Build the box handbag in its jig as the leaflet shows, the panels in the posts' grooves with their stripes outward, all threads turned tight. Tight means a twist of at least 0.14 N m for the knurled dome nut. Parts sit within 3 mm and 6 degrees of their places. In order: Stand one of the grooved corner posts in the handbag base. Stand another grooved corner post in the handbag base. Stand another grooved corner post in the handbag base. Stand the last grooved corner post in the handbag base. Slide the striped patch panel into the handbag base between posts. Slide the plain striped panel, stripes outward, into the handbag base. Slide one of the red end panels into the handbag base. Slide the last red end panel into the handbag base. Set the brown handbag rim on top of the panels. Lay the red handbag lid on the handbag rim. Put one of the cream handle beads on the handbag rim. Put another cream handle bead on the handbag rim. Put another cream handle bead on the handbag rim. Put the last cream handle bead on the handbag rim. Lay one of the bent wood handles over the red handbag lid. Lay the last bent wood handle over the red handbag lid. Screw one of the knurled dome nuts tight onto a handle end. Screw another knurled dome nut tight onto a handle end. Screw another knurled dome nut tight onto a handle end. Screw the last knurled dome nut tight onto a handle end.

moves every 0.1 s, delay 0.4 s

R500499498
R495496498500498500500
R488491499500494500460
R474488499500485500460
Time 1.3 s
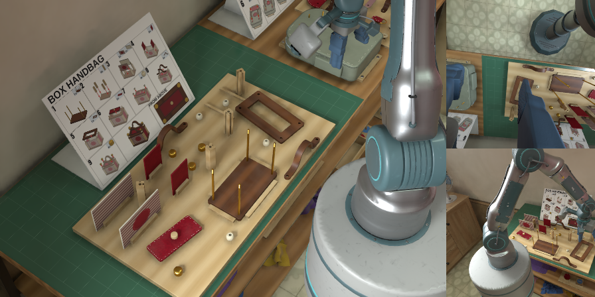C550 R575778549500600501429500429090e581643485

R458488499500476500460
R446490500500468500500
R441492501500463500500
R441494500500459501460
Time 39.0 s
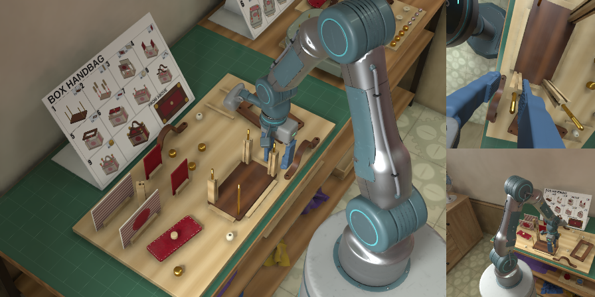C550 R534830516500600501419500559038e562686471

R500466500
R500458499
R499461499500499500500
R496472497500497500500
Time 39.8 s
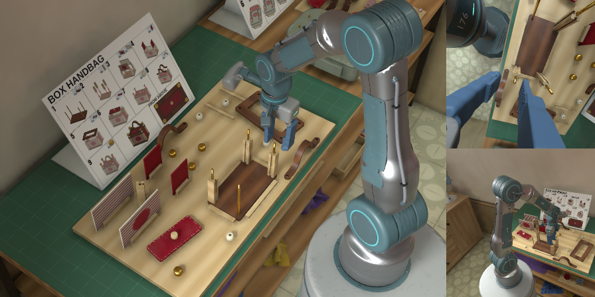C550 R533810516500600501418499557038e571680458

R446501480499458500500
R447503480499455500500
R448504480499454501500
R449504481499454501500
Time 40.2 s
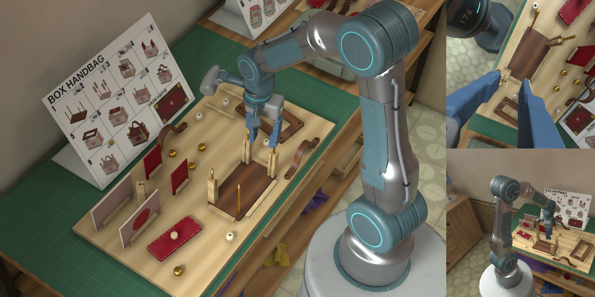C550 R517808511501600501404500527038e566681457

R451504481499454501500
R451505482499454501500
R450506482499454501500
R449507482499454501500
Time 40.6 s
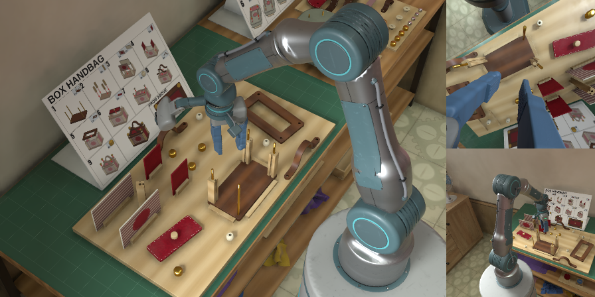C550 R496809503501600501406501465038e554684458

R449509481500455501500
R448510481500457501500
R451511482499462501500
R456511484499469501500
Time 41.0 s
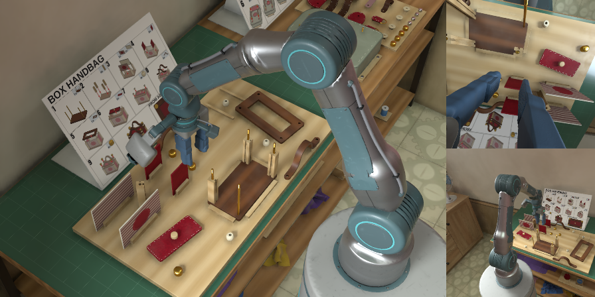C550 R476812496501600501446501416038e542690459

R469511489499479501500
R482509493500487501500
R493506497
R499503499500498501500
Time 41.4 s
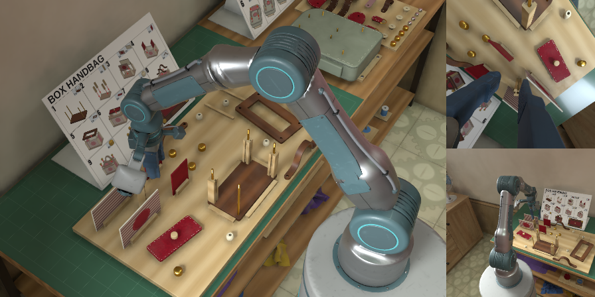C550 R455817489501600501497501400038e528698458

R501501500
hold
hold
hold
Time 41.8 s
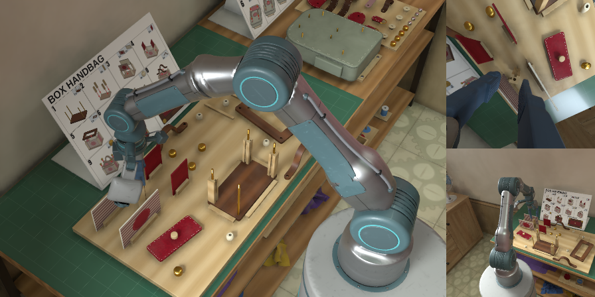C550 R450820487500600501509501400038e524702458

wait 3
R502498501
hold
hold
R502499500
hold
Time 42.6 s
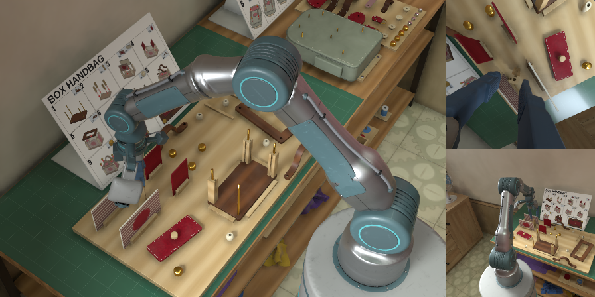C550 R450820487500600501509501400038e524702458

hold
R501506501
R501514501500501500500
R501521500
R501522500500502500500
R501519500
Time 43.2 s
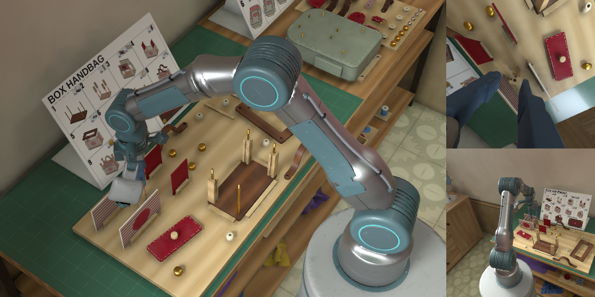C550 R450821488500600501509501400038e524702458

R502515501
R502510501
R502506502
R501503501
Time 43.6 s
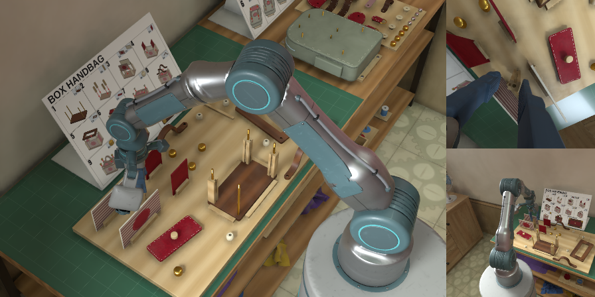C550 R450830488500600501507501400038e520706460

R501500501
hold
R501498500500500500462
hold
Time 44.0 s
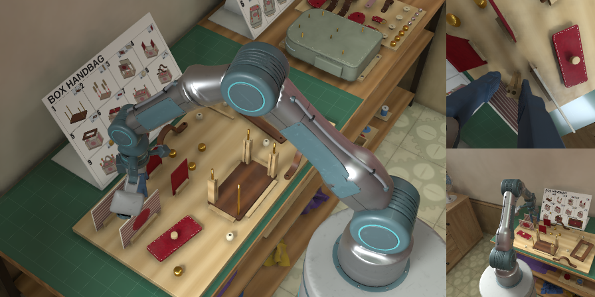C550 R450833489500600501507501400038e518707461

hold
hold
hold
hold
hold
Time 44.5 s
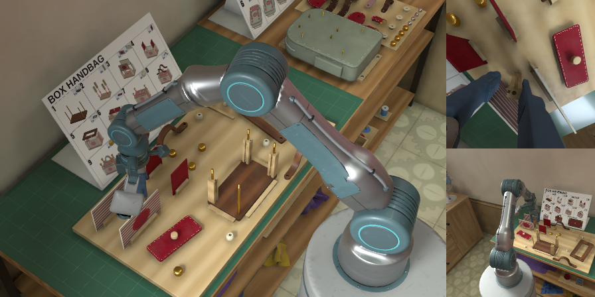C550 R450833489500600501507501400024e518708461

hold
R502488500
R502475500500499501500
R502459500500497501500
R504449499500494500500
R507443499500490499500
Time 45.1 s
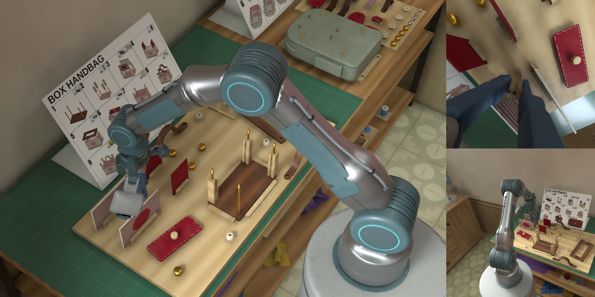C550 R450833489500600501507501400019e519707461

R512443498500487499500
R519446498499485500500
R527449497499484500500
R536456496500483499500
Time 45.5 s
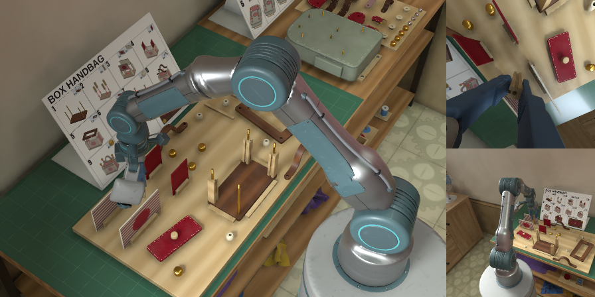C550 R451817488499600501513501401019e527699457

R544463495500482499500
R550472494500481499500
R554480494500481499500
R557489494500482499500
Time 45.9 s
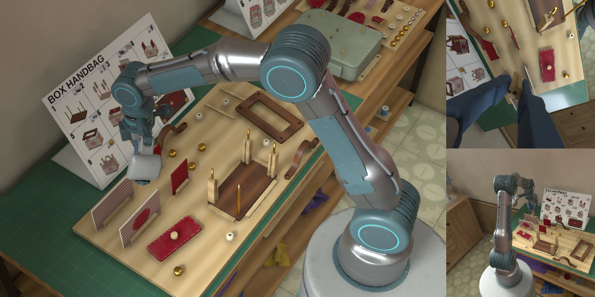C550 R459796487499600500534501406019e541689453

R558496494500482499500
R558502493500483499500
R557506493500484499500
R554510494500486499500
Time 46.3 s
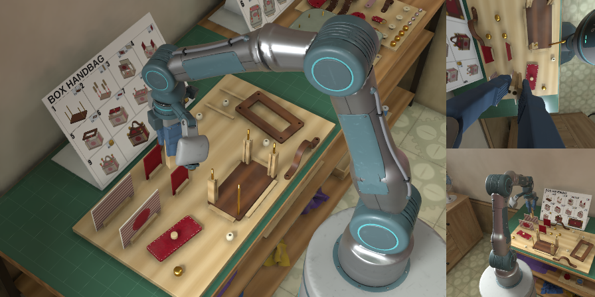C550 R479786485499600501557502418019e560680447

R550512494500489499500
R538512495500492499500
R525511497500495499500
R512510499
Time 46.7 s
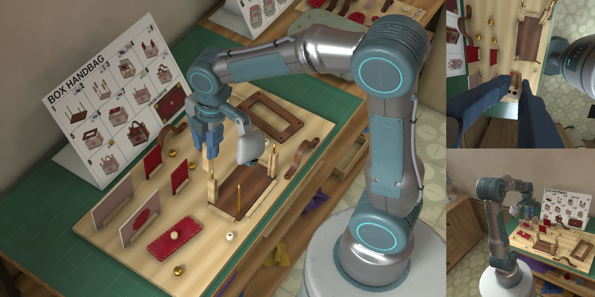C550 R501787482498600501575502434019e576677440

R504511499
R501509499
R501506499
R501503499
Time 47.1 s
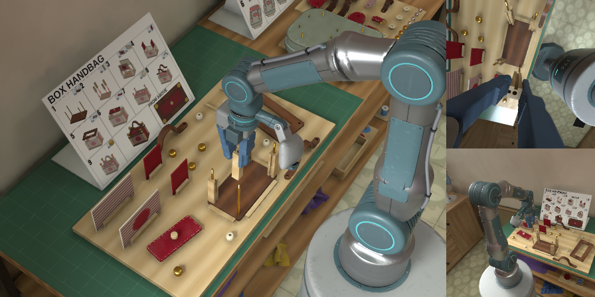C550 R514792480499600501581501442019e582676437

R501502499
hold
hold
hold
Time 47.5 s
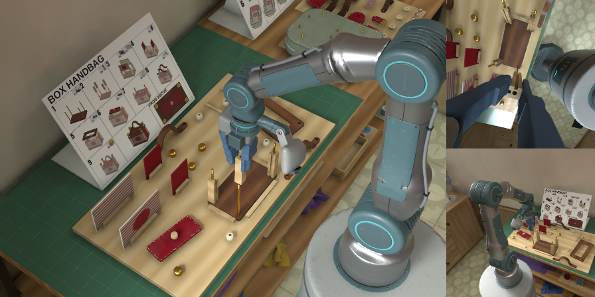C550 R515795480499600501581501442019e580676438

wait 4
R500499499
hold
hold
hold
R500503500500500499500
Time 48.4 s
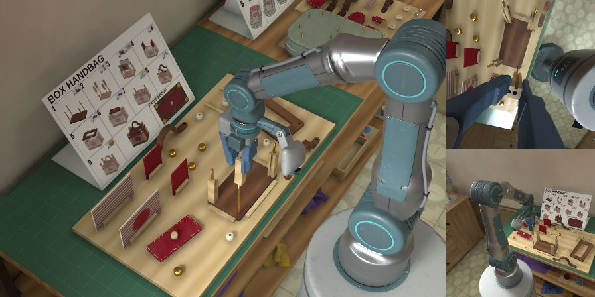C550 R514796480499600501581501442019e580676438

R499506500
R499507500
R500505499
hold
hold
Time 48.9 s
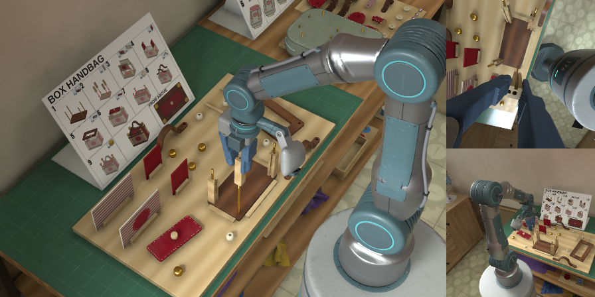C550 R514797480500600500581500442019e578677439

hold
R501509500
R501519500
R501528500
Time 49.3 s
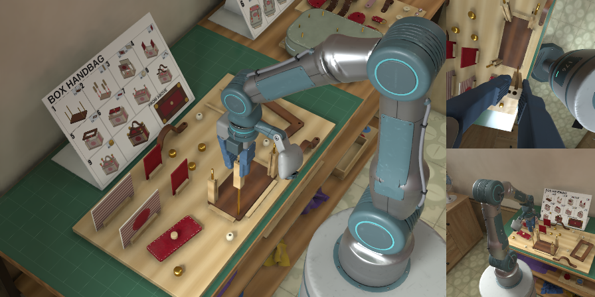C550 R514799480500600501581500442019e577677440

R501530500
R501532499
R501533499
R501533499
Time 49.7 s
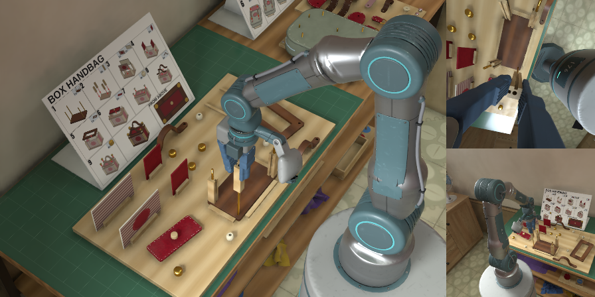C550 R514806480501600500581500442019e573677443

R502531500
R502527500
R502522500
R501515499
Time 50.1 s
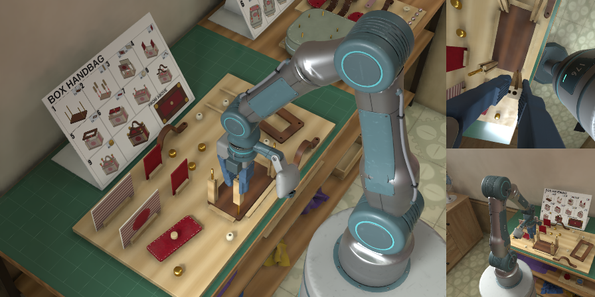C550 R514820480501600500581500442019e563680449

R501509499
R501503499
hold
R501500499
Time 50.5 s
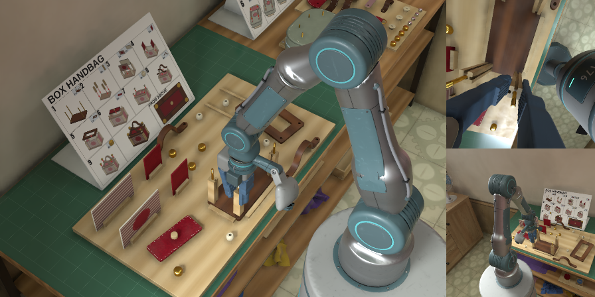C550 R514830480500600500581500442019e555683454

hold
hold
R501500499500501500519
hold
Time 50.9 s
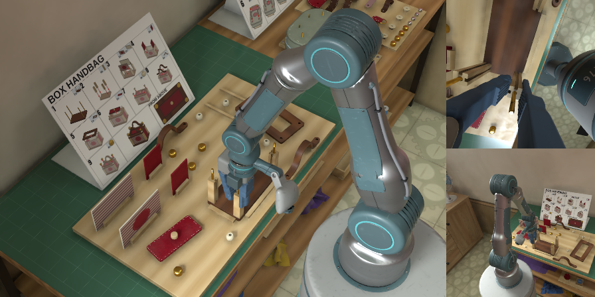C550 R514830480500600501581500442019e554684454

hold
hold
hold
hold
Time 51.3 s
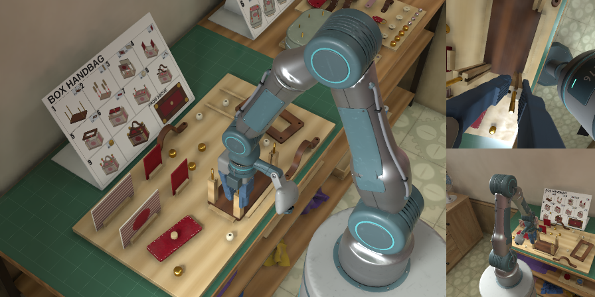C550 R514830480500600501581501441019e554684454

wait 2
R502493499
R503487499
R503480499
R502475499
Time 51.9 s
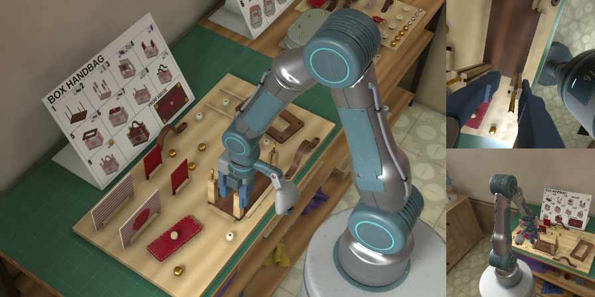C550 R514831480500600501581500441038e554684454

R500462499
R499452499
R497451499
R491457499
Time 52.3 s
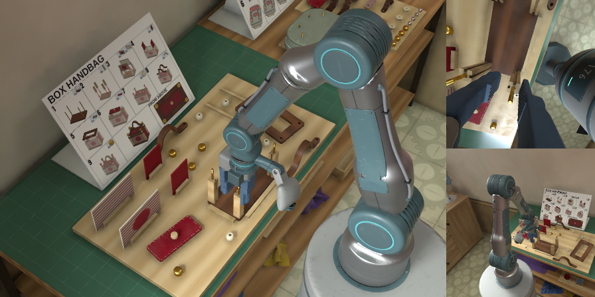C550 R515824479500600501581500441038e560681450

R479464499
R466468498500499500486
R454476497
R447483496
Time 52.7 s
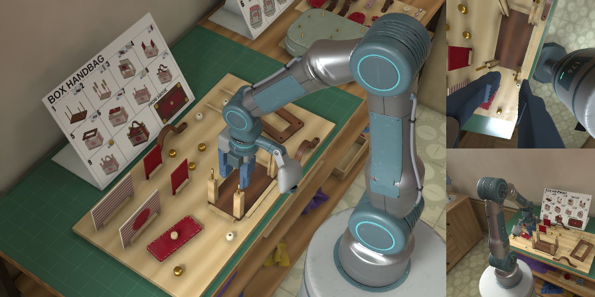C550 R513806479500600501581501441038e573677442

R443492496
R442499496
R442507497
R444515497
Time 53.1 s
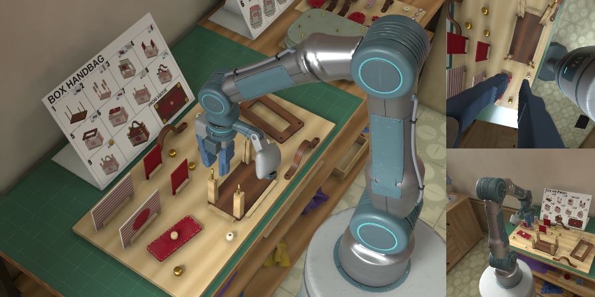C550 R496795479500600501581500441024e567678443

R448524497
R454532497
R465540498499499502500
R476543499
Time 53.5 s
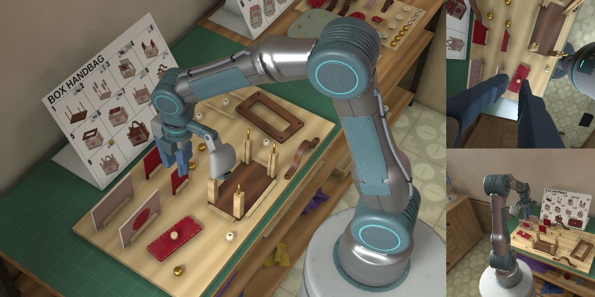C550 R473798478501600501581500441024e549684448

R488536499
R495526499
R500514500
R502507500
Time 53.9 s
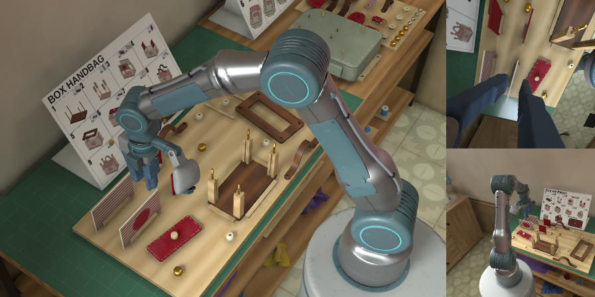C550 R457813477501600500581500442024e532694452

hold
hold
R501499500
hold
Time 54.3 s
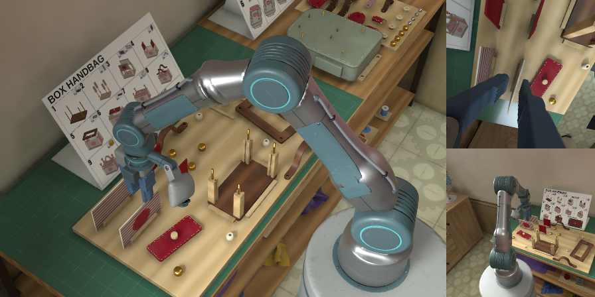C550 R456820477500600500582500442024e528697453

hold
R501506500
R500514500
R500521500501500500500
R501522500
R501520500
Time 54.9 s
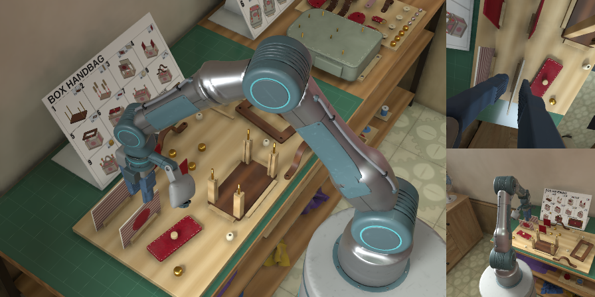C550 R456821477499600500582501442024e527698453

R501516501
R500511501
R500506501
R500502501
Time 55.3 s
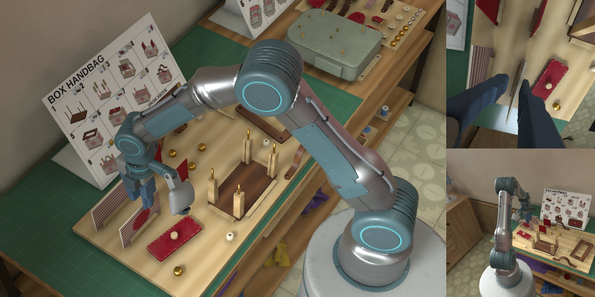C550 R455829477500600501581501442024e523701454

hold
hold
R502499500500501500476
hold
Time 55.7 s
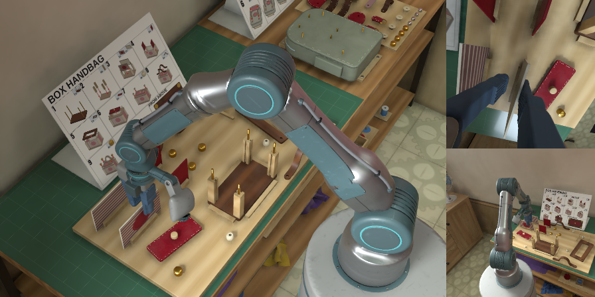C550 R455834477500600501582501442024e521703455

R502499500500500500500
R501498500
hold
hold
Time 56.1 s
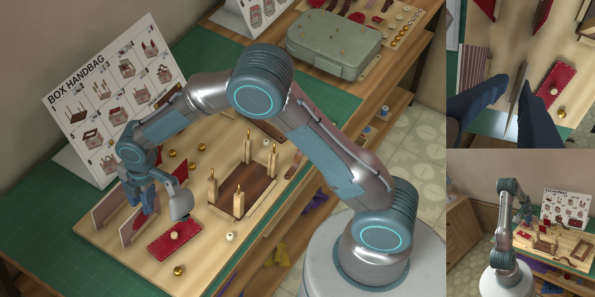C550 R455834477500600501581501441021e521703455

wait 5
R502498500
hold
hold
hold
R501490500
R501479500
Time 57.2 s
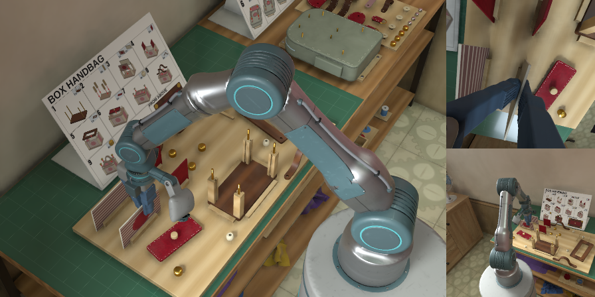C550 R455834477500600501581501442003e521703455

R503466501
R507458502
R514451505
R521450507
R530453510
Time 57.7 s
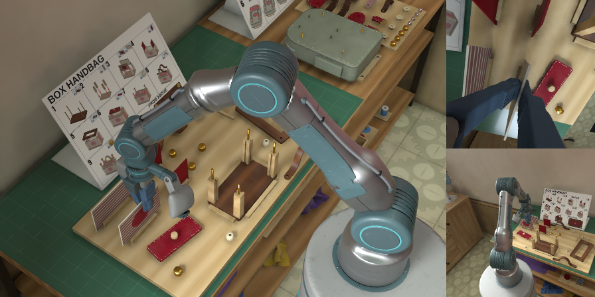C550 R455827477500600501581501442003e524700454

R537458513
R543464515
R547470517
R550477518
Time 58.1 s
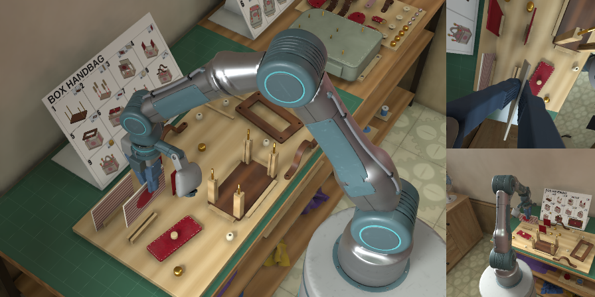C550 R463808480499600501581501442003e538691452

R552481519
R553485519500501499500
R554489519
R555493519
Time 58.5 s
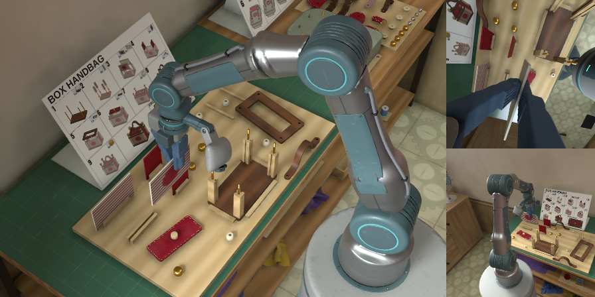C550 R480796486499600501581502442003e555683450

R555496519
R554499519
R553502519
R546506516
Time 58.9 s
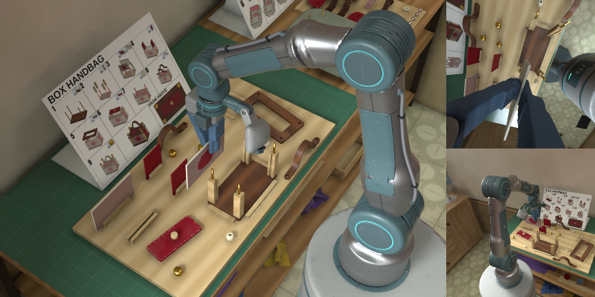C550 R502791494499600501581501441003e569678446

R537509513
R522513508
R511517503
R503520500
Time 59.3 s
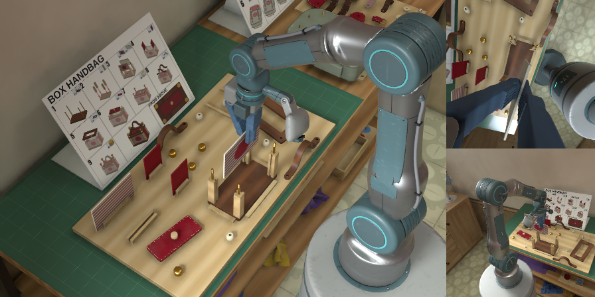C550 R522792501499600501581501441003e578677442

R502520499
R501516500
R501512500
R501509499
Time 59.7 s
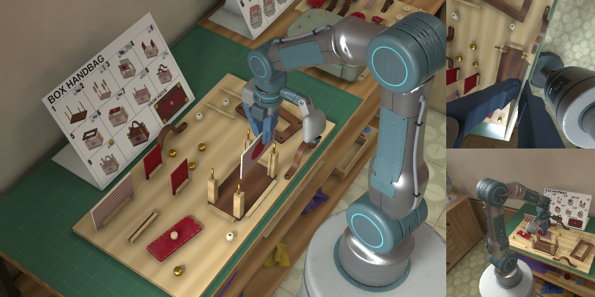C550 R528799503500600501581501441003e577677445

R501507499
R500504499
hold
R501500499
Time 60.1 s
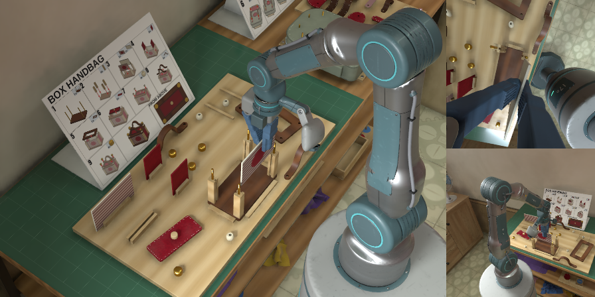C550 R528805503500600501581501441003e575678448

hold
hold
hold
hold
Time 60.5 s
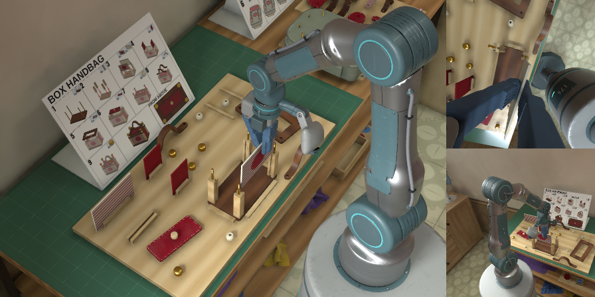C550 R528806503500600501581501441003e574678449

hold
hold
R500499499
hold
hold
R500499499
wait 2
R501502499
R501505498
R500506498
R500504499
R501503499
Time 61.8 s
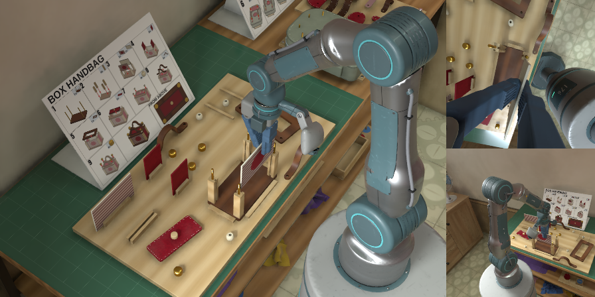C550 R528807503500600501581501441003e574678449

R501503499
hold
hold
hold
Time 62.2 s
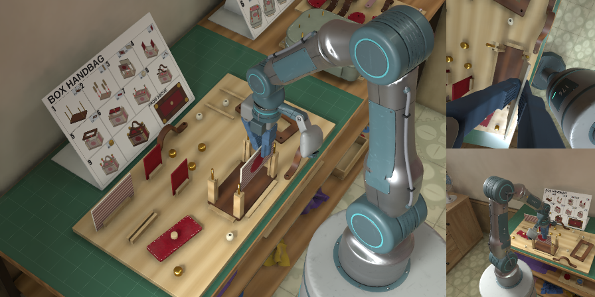C550 R528809503500600501581501441003e573678450

hold
hold
hold
R501508500
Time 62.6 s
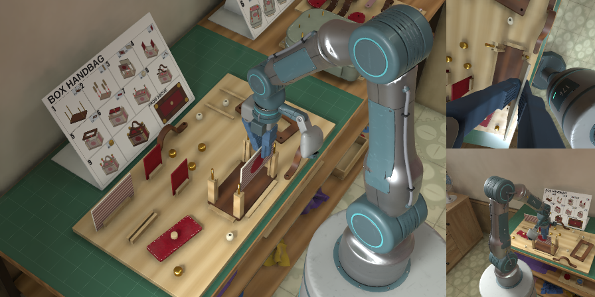C550 R528810503500600501581501441003e572679451

R501517500
R501525499
R500527499
R501529499
R501529499
